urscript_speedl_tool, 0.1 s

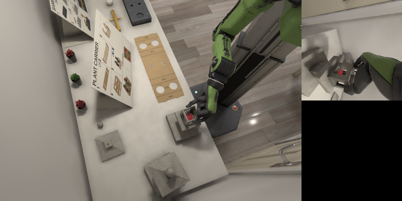R 198 738 241, -74 63 -25, 32 0 -95, 36, tips 15 12 125, 15 80 125, 7 45 63, -10 43 56. Base. Camera 931, 3 93 38, 100 -3 0

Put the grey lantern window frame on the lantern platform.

speedl(in_tool([0.001, 0.002, 0.005, -0.03, 0.01, -0.01]), a=5)
rq_move(201)
set_thumb([0.000, 0.000, 0.000])
set_index([0.000, 0.000, 0.000])
set_middle([0.000, 0.000, 0.000])
set_ring([0.000, 0.000, 0.000])
set_base([0.000, 0.000, 0.00])
